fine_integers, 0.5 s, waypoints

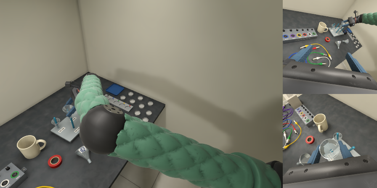R 962 -365 171, 45 55 -70, 78 -63 0, 54. L 774 119 289, 42 -75 -52, -74 -61 29, 110. Camera 431 100 837, 21 -74 -64, -94 -34 8
96192,-36492,17139,-23746,-11329,-9904,5439,77404,11913,28913,21469,-8026,9908,11000

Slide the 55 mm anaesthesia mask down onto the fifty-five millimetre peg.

96119,-36476,13589,-23744,-11336,-9905,4951,77406,11908,28905,21475,-8035,9917,11000
